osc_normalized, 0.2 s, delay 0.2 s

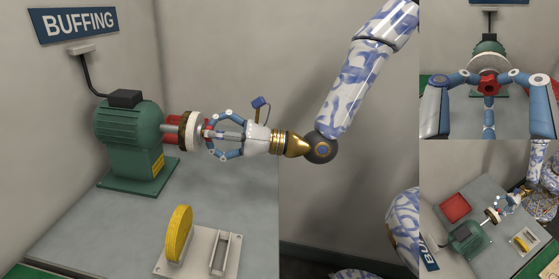R 666 1 160, 100 0 0, 0 -87 -49, 32, tips 0 -24 132, 21 11 132, -21 12 132. Base. Camera 539 464 427, 21 -83 -51, -97 -25 0

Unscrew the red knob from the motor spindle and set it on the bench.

[-0.002, 0.005, -0.003, -0.652, 0.001, 0.002, 0.76, 0.000, 0.000, 0.000, 0.000, 0.000, 0.000, 0.000, 0.000, 0.000, 0.000, 0.000, 0.000]
